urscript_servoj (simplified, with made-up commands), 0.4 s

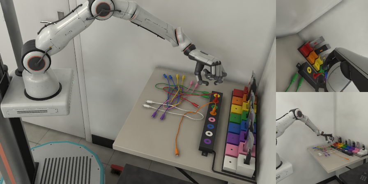R joints -12 49 74 117 -54 -83, 866 -15 92, 13 -47 -87, 88 -36 32, 10, tips 24 45 155, 25 89 157, 9 62 105, -14 58 93, -31 56 83. Torso joints 525. Base. Camera 392 -1119 919, 8 79 -61, 100 -9 2
servoj([-0.2076, 0.8578, 1.2860, 2.0386, -0.9463, -1.4412])
rq_move(237)
set_thumb([0.024, 0.045, 0.155])
set_index([0.025, 0.089, 0.157])
set_middle([0.009, 0.062, 0.105])
set_ring([-0.014, 0.058, 0.093])
set_little([-0.031, 0.056, 0.083])
set_torso([0.525])
set_base([0.000, 0.000, 0.0000])

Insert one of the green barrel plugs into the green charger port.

servoj([-0.2036, 0.8375, 1.2677, 2.2713, -1.0449, -1.1170])
set_thumb([0.024, 0.044, 0.155])
set_ring([-0.014, 0.057, 0.094])
set_little([-0.030, 0.055, 0.085])
set_base([0.000, 0.000, 0.0001])
